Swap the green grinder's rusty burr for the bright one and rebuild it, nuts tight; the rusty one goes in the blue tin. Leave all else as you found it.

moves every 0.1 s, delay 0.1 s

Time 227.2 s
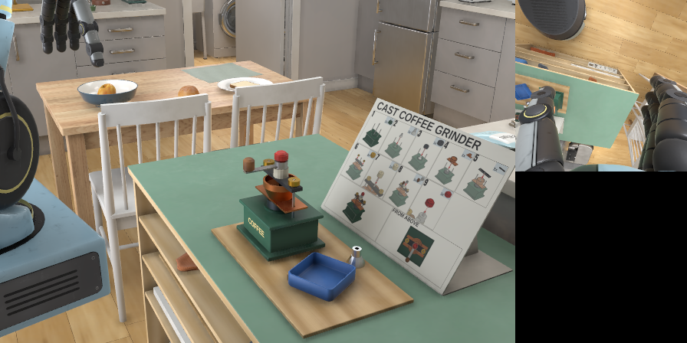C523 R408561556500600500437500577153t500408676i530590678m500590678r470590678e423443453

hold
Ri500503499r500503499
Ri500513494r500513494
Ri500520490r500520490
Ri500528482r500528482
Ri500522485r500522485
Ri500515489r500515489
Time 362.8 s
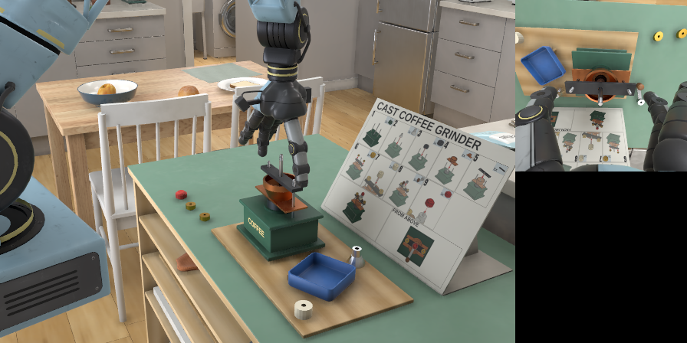C523 R514615535500600500456500590153t500411676i530624657m500587678r470624657e478465461

R500508500t500502500m500498500
R500514499t500505500m500495500
R500517499t500505500
R501514500t500504500m500495500
R500508499t500503500m500496500
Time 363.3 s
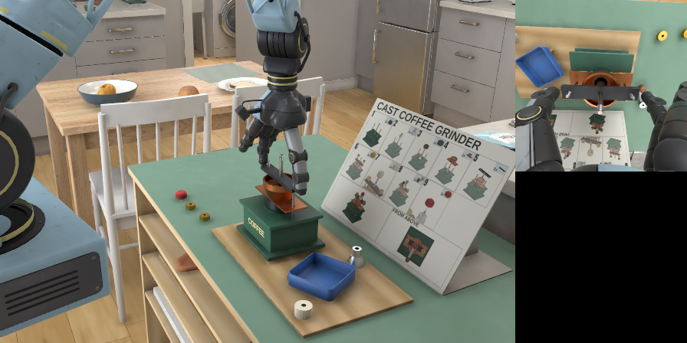C523 R514620535500600500456500590142t500416676i530624657m500582678r470624657e480468463

Rt500503500m500495500
R500500500t500503500m500496500
Rt500499500m500499500
Rt500508502i500498501m500485503r500498503
Rt500519504i500495504m500469503r500495504
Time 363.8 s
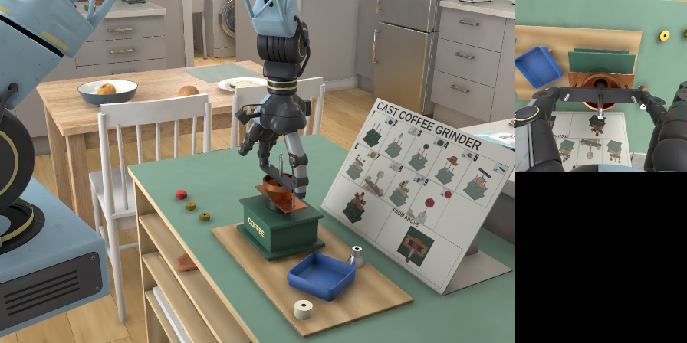C523 R514621535500600500456500590137t500417676i530624658m500578678r470624657e480468464

Rt500528504i500492507m500457502r500493506
Rt500527504i500492506r500492506
Rt500529503i500492506m500457500r500492506
R500494500i500491507r500492506
R500483500t500528503i500496503r500492505
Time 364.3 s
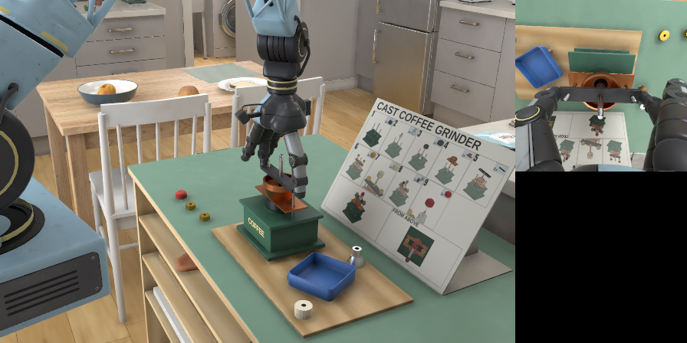C523 R514621535500600500456500590133t500419677i530609670m500576679r470613666e480468464

R500471500r500492505
R500463499r500492505
R500460500i500499500r500492505
R499459501r500492505
R493469502500505500500r500491504
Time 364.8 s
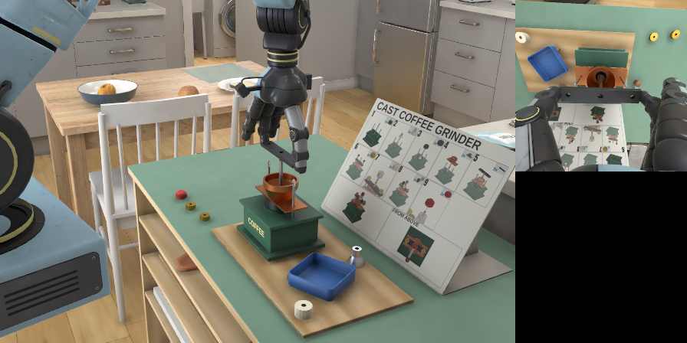C523 R514604535500600500456500590133t500420677i530607671m500576679r470602673e474460456

R483486504500512500500i500496502
R475506507500517501500i500493504r500495502
R472520508500519501500
R472528508499520500500i500494503
R471530507499520500500
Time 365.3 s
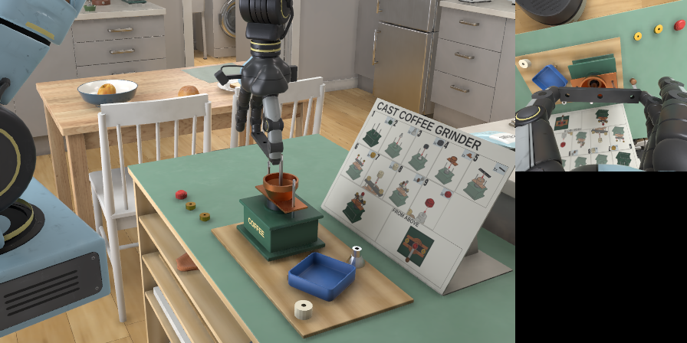C523 R502607538500600500483500599133t500419676i530600674m500575679r470594676e468459461

R470528509500520500500
R470528507501520500500i500497501
R471531507500519499500
R471536508500519500500
R474544507500517500500i500498501
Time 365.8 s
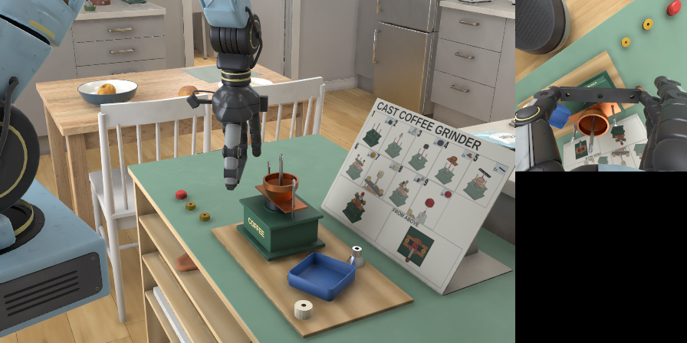C523 R487623543500600500518500598133t500419676i530596676m500576679r470594676e461465475

R481551504501513500500
R488553502501508500500
R494552501500504500500
R498544500
R499532500
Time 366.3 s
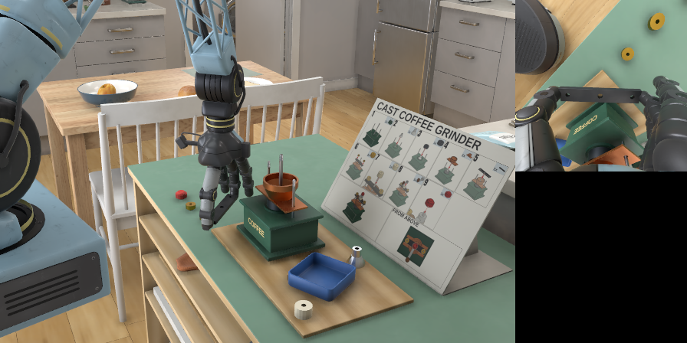C523 R482649544499600499532501595133t500419676i530594677m500576679r470594676e463479491

R500518500
R500507499
hold
R500499499
hold
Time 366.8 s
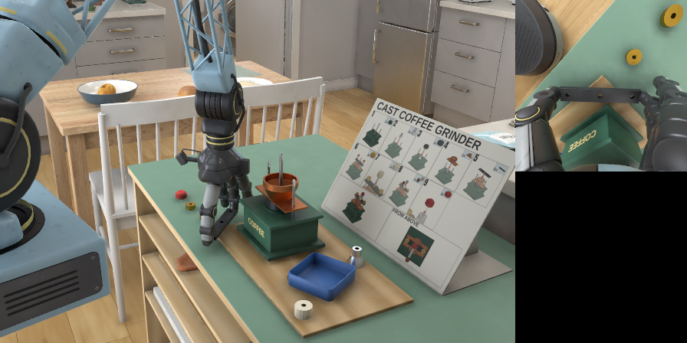C523 R482653544500600500532500595133t500419676i530594677m500576679r470594676e463483493

R500500500
R500504500501501500500
R500509500t500521503m500468502
R501511500500501500500t500507502m500489502
R500508501t500499500m500501500
R500503500
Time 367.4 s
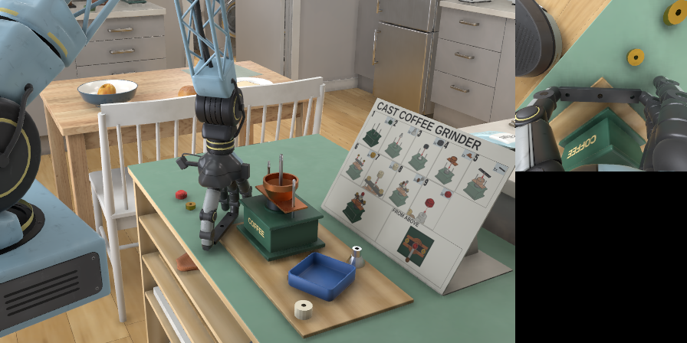C523 R482657544500600500533500594135t500418676i530594677m500576678r470594676e464486495

hold
Rt500500501m500500501
R500500500t500497501m500502501
Rt500493500i500510495m500508500r500510495
Rt500491499i500517491m500512499r500517491
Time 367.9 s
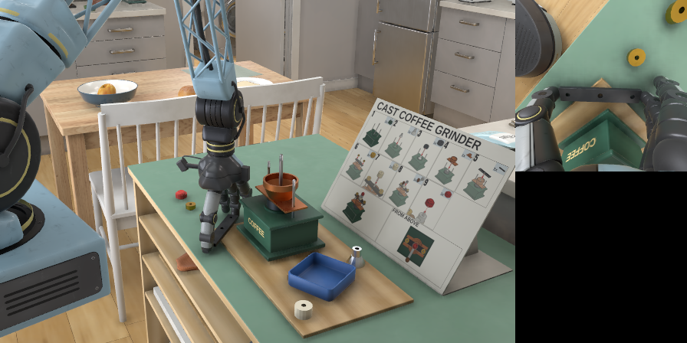C523 R482658544500600500533500594144t500414677i530596676m500581679r470596676e464486495

Ri500517490r500517491
Ri500516489m500505500r500516490
Rt500499500i500514489r500515489
R500495500i500512491r500512491
R500485500i500508494
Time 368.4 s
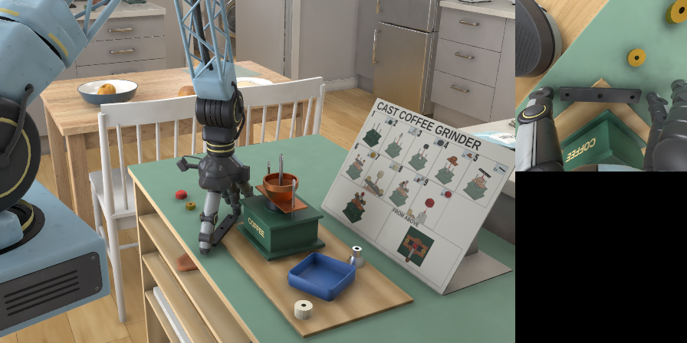C523 R482657544500600500533500594153t500407675i530621660m500591678r470621660e464485495

R500475500i500504497r500503497
R500470500r500501499
R500469499r500503498
R500469500r500504496
R501469500500501500500r500502498
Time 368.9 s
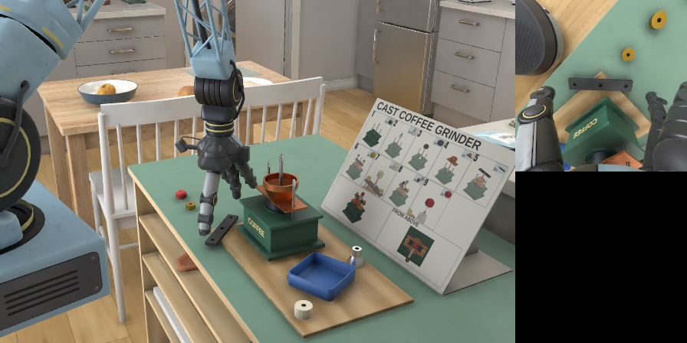C523 R482643544500600500533500594153t500407676i530625657m500591678r470624658e461475488

R502469500500502500500
R505469499499503500500
R508470498499505500500
R511473497500507500500t500504500m500496500
R513477496500509500500t500507500m500493500
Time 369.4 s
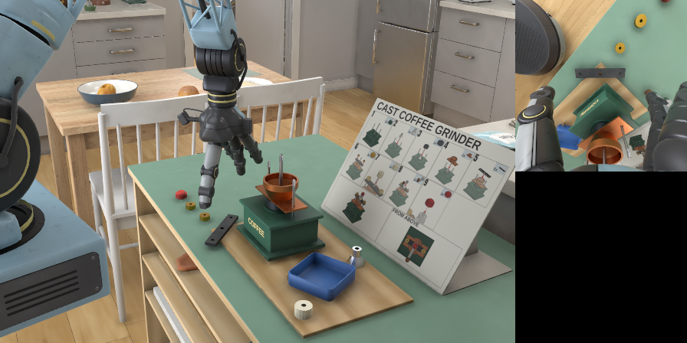C523 R484628543500600500539500592153t500408676i530625657m500590679r470625657e458467479

R515482496500510500500t500510500m500490500
R516488496499511500500t500511500m500490500
R516492496500511500500t500510500m500490500
R515494496500510500500t500508499m500490499
R515495495500510500500t500507499m500490499
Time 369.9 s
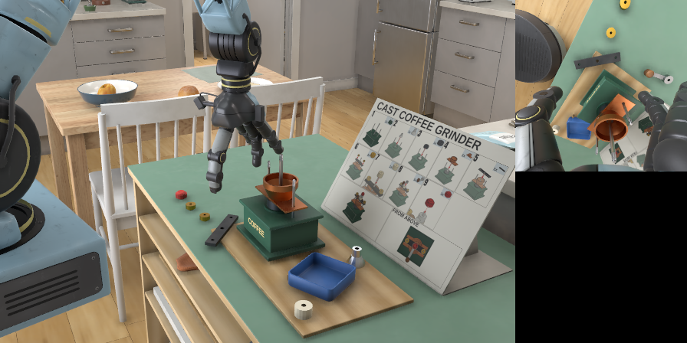C523 R492622541500600500556499583128t500423676i530625657m500574679r470625657e458464476

R516495495500511500500t500506499m500490499
R516495495500511500500t500506500m500490500
R516495495500510500500t500507500m500489500
R516495496500510500500t500508500m500494500
R516495496500511500500t500509500m500495500
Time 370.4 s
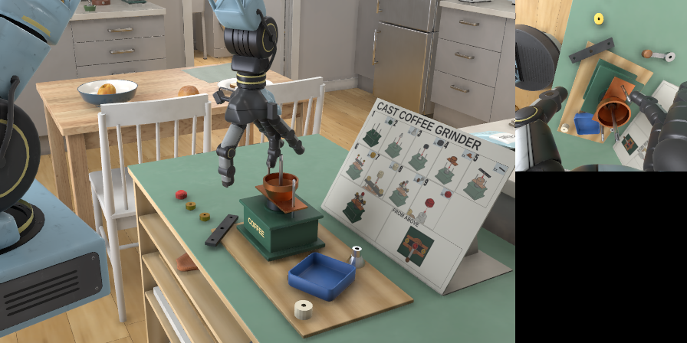C523 R500619539500600500570500571104t500432676i530625657m500559678r470625657e459464474

R515495495500511500500t500509500m500502500
R515495495500510500500t500509500m500502500
R515495496500510500500t500502501i500499501m500489500r500498502
R515495496500510500500t500497500i500500499m500498500r500500499
R515495496500511500500t500499500m500497500r500500499
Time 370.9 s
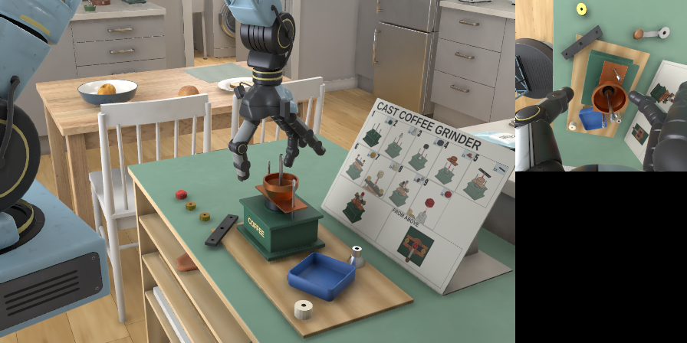C523 R508617537500600500582500557091t500439676i530624658m500553678r470624658e461463473

R516495495500511500500t500504500i500501499r500501499
R514498495500509500500t500507500i500502499m500489500r500499501
R510504497500507500500t500516499i500499501m500475497r500497503
R506506498t500501500i500503497m500501500r500501500
R503504499500502500500t500499500
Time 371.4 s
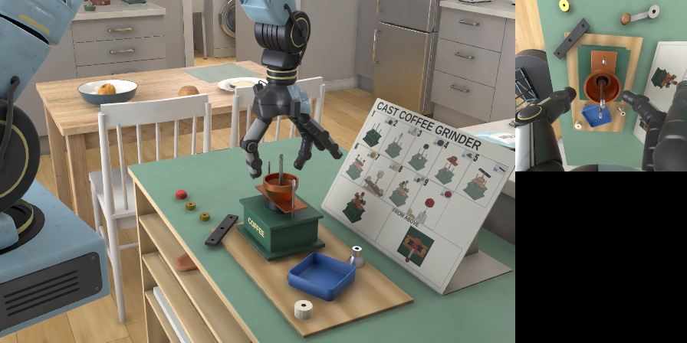C523 R514617535500600500590500545068t500448676i530622659m500540677r470623659e463465474

Rr500502498
Rt500497500i500504497
hold
R500501500t500502500i500502498m500498500
R500507501t500505500i500501499m500495500
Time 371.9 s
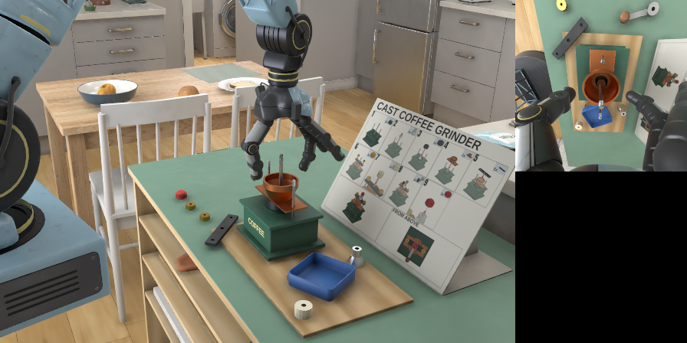C523 R514617535500600500590500544088t500443676i530625657m500554678r470624657e463465474

R500514501
R500518501t500505500m500495500
R500516500t500505500m500495500
R500509500m500495500
Rt500505500m500495500
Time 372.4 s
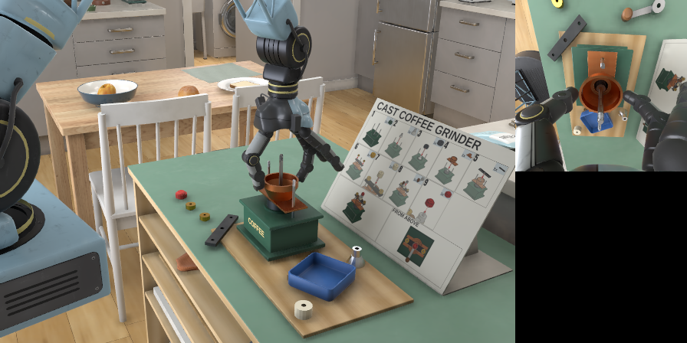C523 R514624535500600500590500544074t500450676i530625657m500547678r470625657e465468477

Rt500501500m500499500
Rt500509499i500496503m500486498r500497503
Rt500519497i500493506m500471494r500495505
Rt500526495i500493506m500461490r500493506
Ri500492506m500463490r500492506
Rt500527494i500492506m500461489r500492506
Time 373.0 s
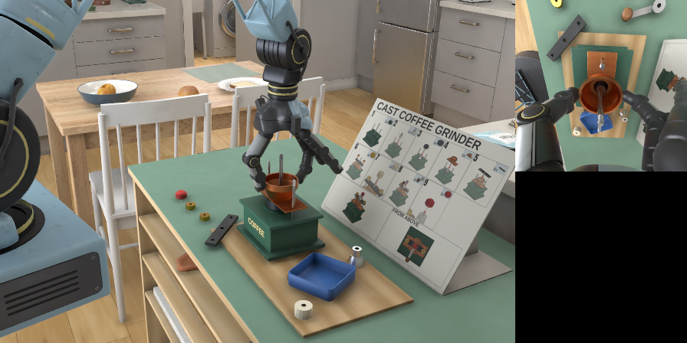C523 R514624535500600500590500544070t500452676i530619662m500545678r470619662e465468477

Ri500492506r500492506
R501494500i500492505r500492505
R501484500i500492505r500492505
R501472500i500492505r500492505
R500463500i500492505r500492505
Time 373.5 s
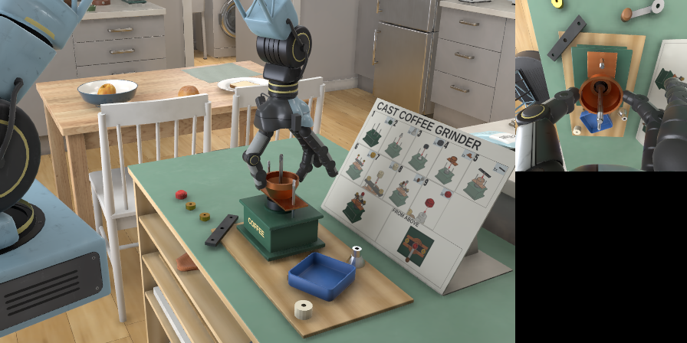C523 R514621535500600500590500544069t500452676i530607670m500545678r470607670e463466475

R500461500i500492505r500492505
R500461500
R500462500499500500500
R500461500
R497463505i500500499r500499500
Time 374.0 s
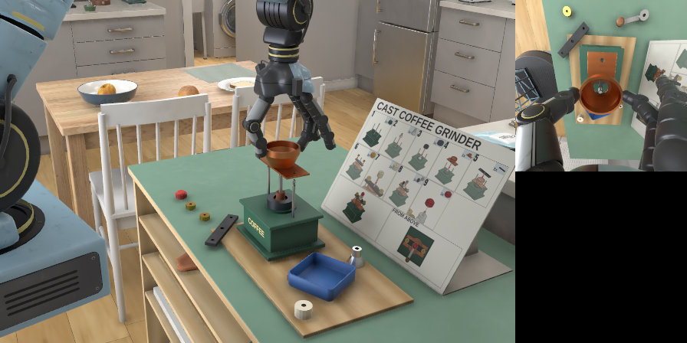C523 R514601535500600500590500544069t500452676i530598676m500545678r470599675e457457467

R493465512
R487477524
R480496536i500497501r500498501
R476512545
R473519548
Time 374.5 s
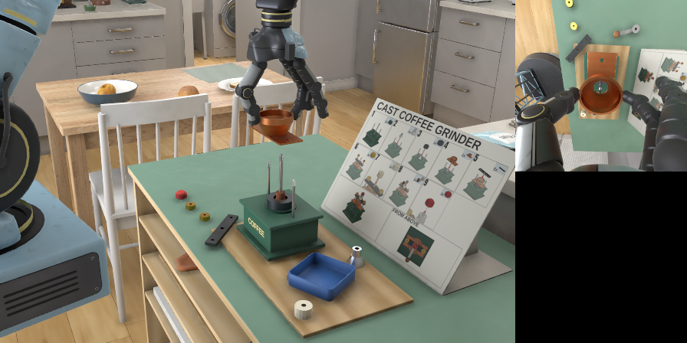C523 R508591546500600500590500544069t500452676i530597675m500545678r470597676e453458471

R473519547
R474519546
R475520547
R474520547
R474523545
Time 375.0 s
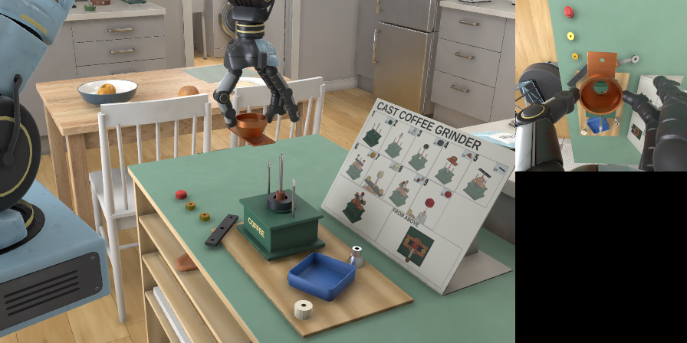C523 R495602571500600499590501544069t500452676i530595676m500545678r470596676e450470488

R476527542
R480535536
R484543528
R490551517
R495555508
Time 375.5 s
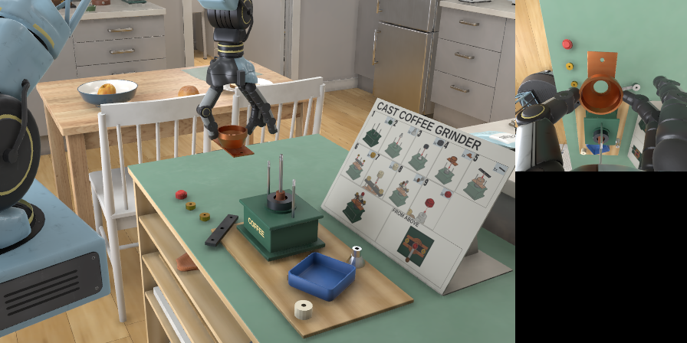C523 R485619589500600499590501544069t500453676i530595676m500545678r470596676e449487503

R499554502
R500550500
R501541499
R501530499
R501517499
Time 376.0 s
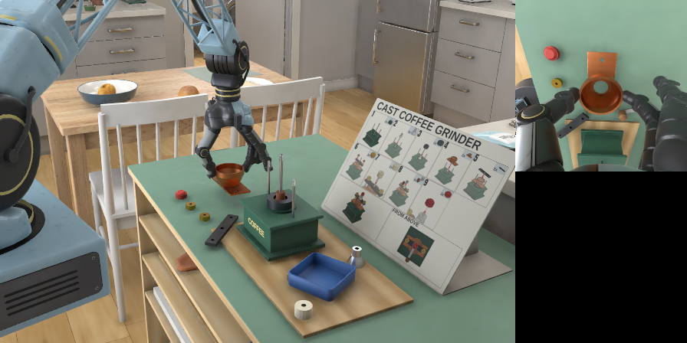C523 R484644591500600499590501544069t500453676i530595676m500545678r470596676e451500511

hold
hold
R500498499
hold
hold
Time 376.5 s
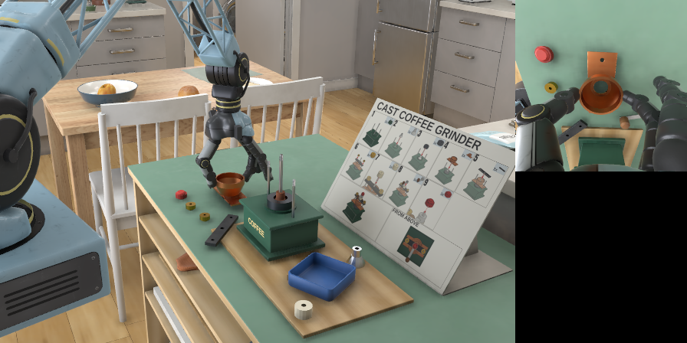C523 R484648590500600500590500544069t500453676i530595676m500545678r470596676e451501511

R499503500
R499508500t500520497m500470493r500499500
R499510500t500507500m500489499r500499500
R500508500t500499500m500500501r500501500
Rm500501500r500501500
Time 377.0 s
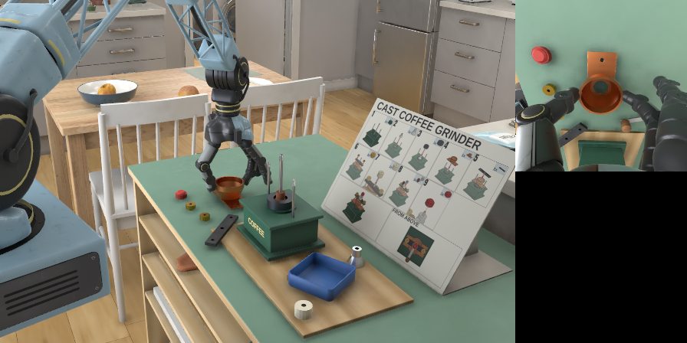C523 R484651591500600500590500544071t500451676i530595676m500545678r470595676e452504513

R500501500
R500500500t500500499m500500499
Rt500498500m500502500
Rt500493500i500510495m500507500r500509495
Rt500489500i500519489m500511500r500516491
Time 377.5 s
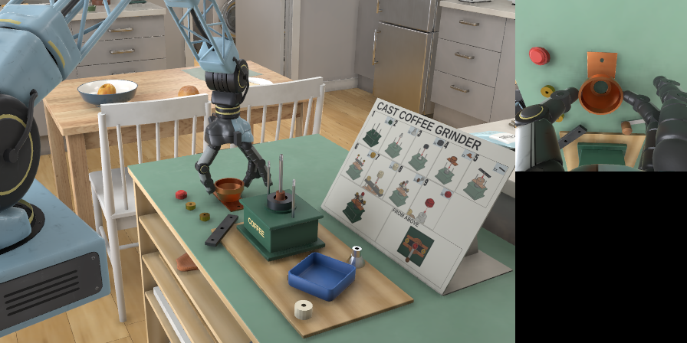C523 R484651591500600500590500544077t500449676i530596676m500549678r470597676e452504513

Rt500488500i500520488m500512500r500521487
Ri500519487r500519487
Ri500513490
R500495498t500499500r500508493
R502486496i500505496
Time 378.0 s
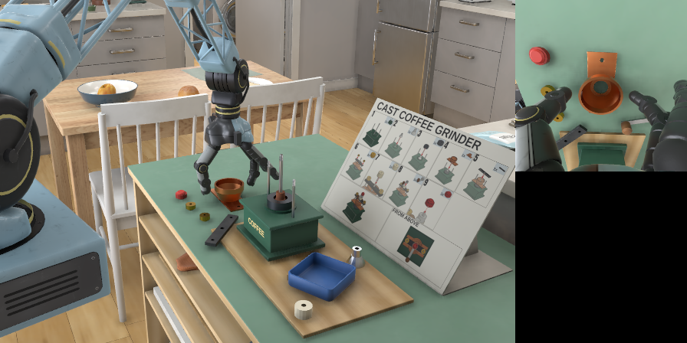C523 R484651590500600500590500544101t500437676i530621659m500560678r470622660e452503513

R507478488t500502500i500503498m500497500r500503497
R514476476t500506500m500493500
R520478465t500509500m500490500
R524480458t500511500m500489500
R525482455m500495500
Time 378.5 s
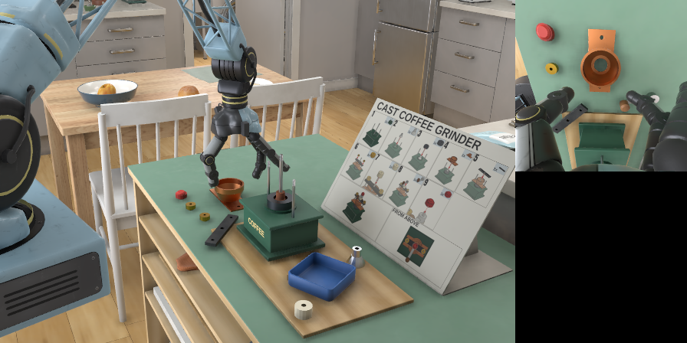C523 R491640578500600500590500544085t500444676i530625657m500552678r470621661e455491503

R526483454t500506500m500495500
R525483454m500496500
R526483454t500504500
R526483454t500506500i500498502m500491499r500503497
R526483454t500501500i500500499m500499500r500504496
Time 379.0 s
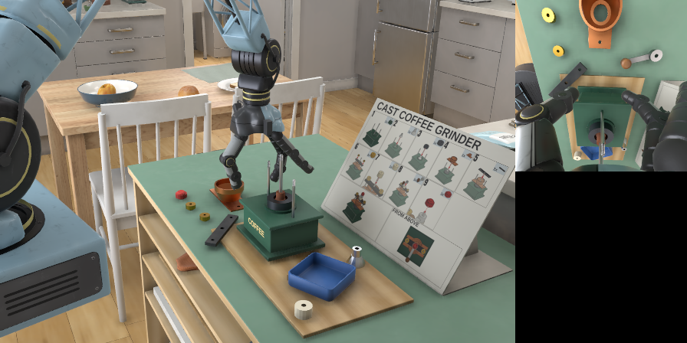C523 R504632554500600500590500544071t500451676i530624657m500545678r470621661e462477489

R524484456t500503500i500500499m500496500
R522485460t500499500i500501499m500503500
R518491469t500501500
R512500479t500499500
R506505489
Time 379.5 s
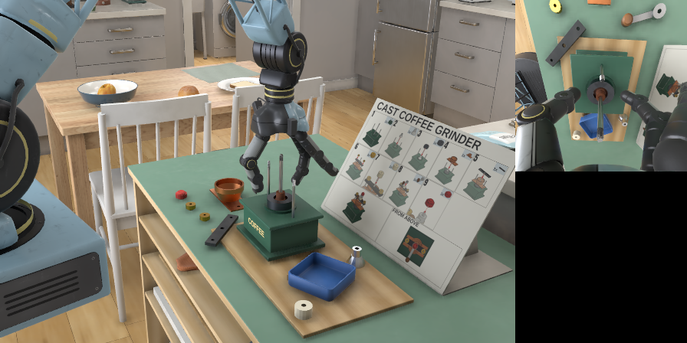C523 R513627536500600500590500544070t500452676i530625657m500545678r470620661e467470478

R502503496
hold
R500500500
hold
hold
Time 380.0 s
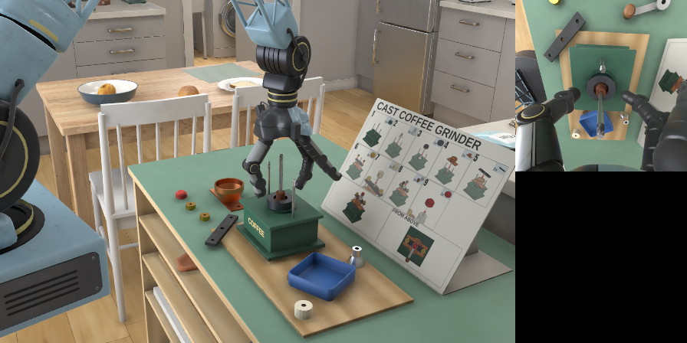C523 R514628535500600500590500544070t500452676i530625657m500545678r470620661e467470478

hold
R500507500
R500515500t500502500m500498500
R500519500t500505500m500495500
R500516500
R500508500t500505500m500495500
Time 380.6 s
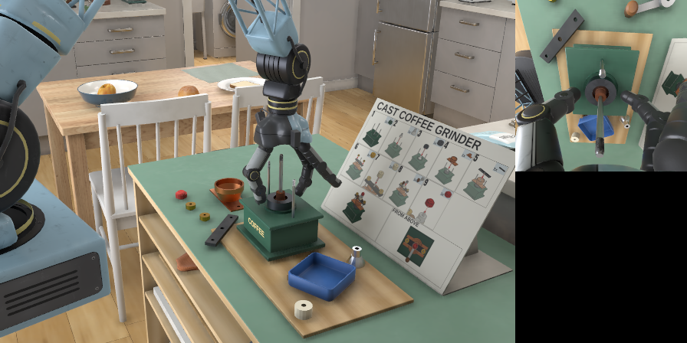C523 R514633535500600500590500544066t500454676i530625657m500543678r470620661e469474481

Rt500505500m500495500
Rt500505500m500495500
Rt500505500m500495500
Rt500501500m500495500
Rt500505499i500499501m500493499r500504497
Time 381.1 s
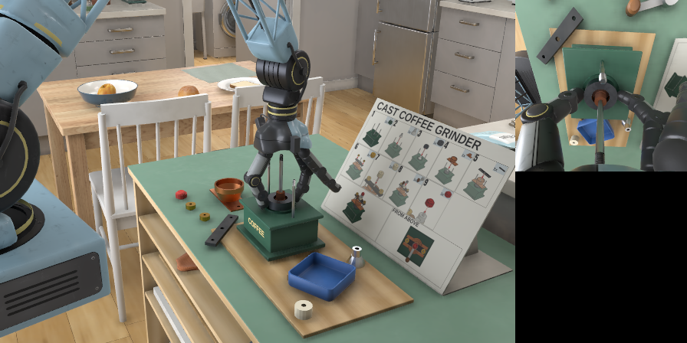C523 R514635536500600500590500544055t500459676i530625657m500537678r470620661e470474481

Rt500514497i500494505m500479495r500501499
Rt500523494i500493506m500467489r500497503
Rt500525493i500493506m500464487r500492506
R500494500t500526492i500492506m500463486r500492506
R501484500i500492506r500492506
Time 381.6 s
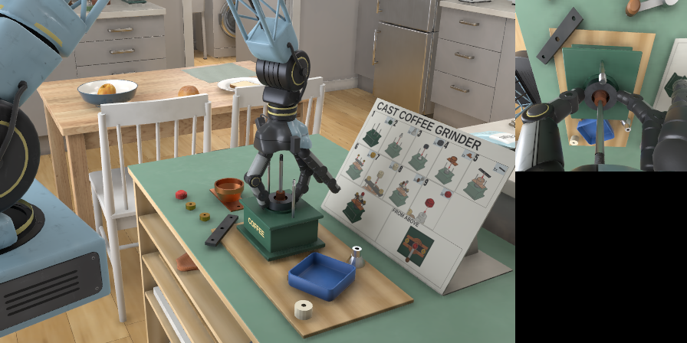C523 R514634536500600500590500544051t500461676i530617664m500535678r470615665e469474481

R501473500i500492506r500492505
R500465500t500525493i500492505r500492505
R500463500i500492505r500492505
R500462500r500492505
R500463500i500493504r500492504
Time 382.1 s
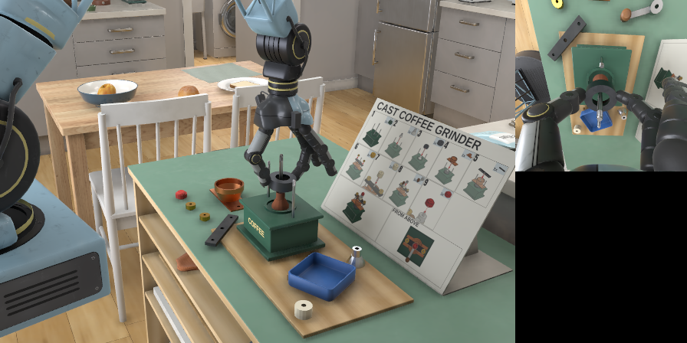C523 R514618536500600500590500544044t500464675i530605672m500531677r470604672e464466474

R501462499t500524493m500466488
R501462499
R501462499i500497501r500496502
R500467506500498500500t500524493m500466487
R498478519500495500500t500516496i500498501m500485495
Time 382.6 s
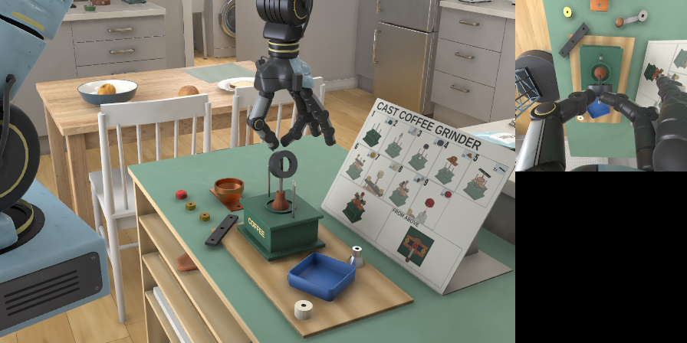C523 R514600536500600501589499545000t500483670i530598675m500502667r470596676e458458466

R497496532499492500500t500513497i500497501m500489497
R497510533499492500500t500491506i500527482m500515511r500529481
R498511519t500493505m500511509
Rt500498504m500509508
Rm500500502
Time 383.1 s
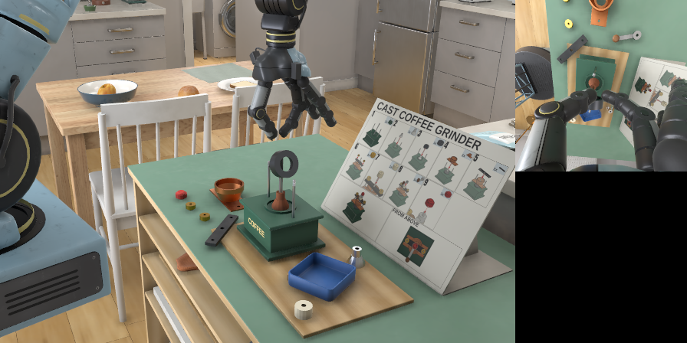C523 R513601547500600499585500553011t500479675i530622659m500513678r470622660e460462472

Rt500504500m500496500
Rt500505500m500495500
Rt500505500m500495500
Rt500502500m500500501
R501499498502500501500t500497500m500508500
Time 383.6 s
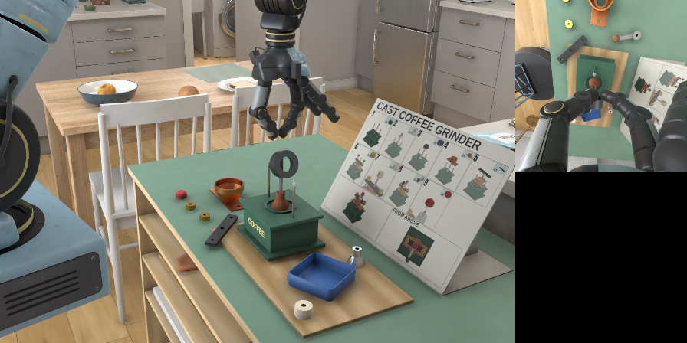C523 R513600547500600500585500553000t500485676i530624658m500508678r470624657e460462472

R502499496505500503500t500493500m500512500
R503497492509501505500t500490500m500514500
R504497489512501507500t500488500m500513500
R504496488514501508500t500487500m500513500
R504496487515501509500t500487500m500512500
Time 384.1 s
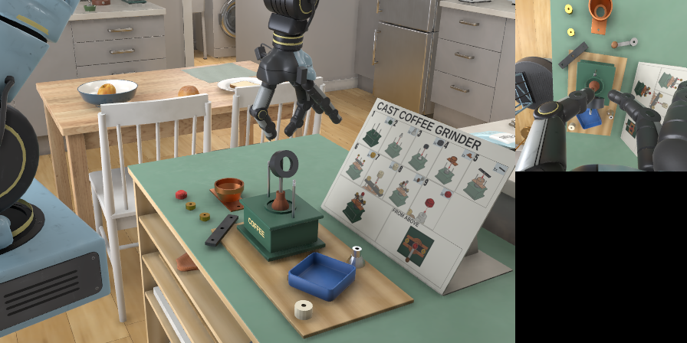C523 R514599544492599515585499552030t500473676i530624658m500525678r470624657e466459462

R504495487515501509500t500487500m500512500e523494466
R505496487515501509500t500487500m500512500e520496470
R505497488515501509500t500487500m500512500e518499474
R504499488515501509500t500488500m500512500e521502473
R504500488515501509500e527504470
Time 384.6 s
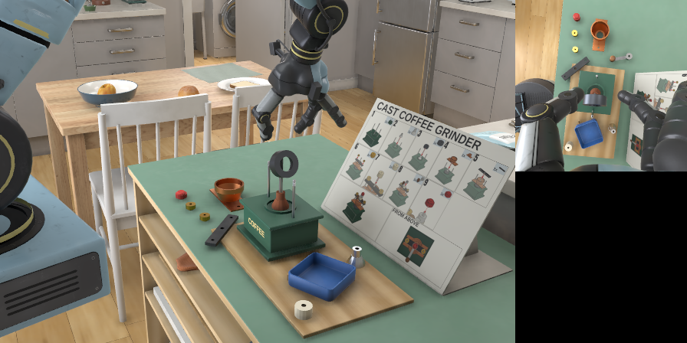C523 R516597539479590539586498551065t500455676i530624658m500543678r470624657e475457447

R505501487515501509500e531507469
R505503488515501510500
R504506489515501510500
R504507489514501509500
R503509489514501509500
